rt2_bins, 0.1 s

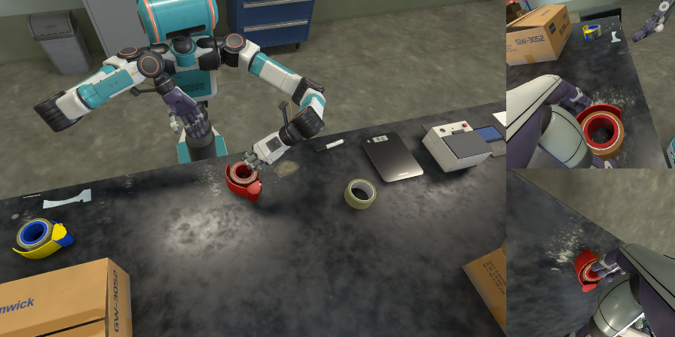R 455 -46 230, 92 11 -39, -39 47 -79, 93, tips 15 -8 122, 21 101 120, 4 103 123, -12 103 119, -28 100 99. L 526 162 150, -41 -16 -90, -39 92 1, 82, tips 15 1 122, 21 -96 121, 4 -96 123, -13 -96 120, -28 -95 102. Camera 1098 -21 946, -54 16 -83, 26 97 2

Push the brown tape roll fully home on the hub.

0 128 128 128 128 128 128 0 128 128 128 128 128 128 128 128 128 128 128 128 128 128 128 128 128 128 128 128 128 30 128 128 128 128 128 128 128 128 128 128 128 128 128 128 128
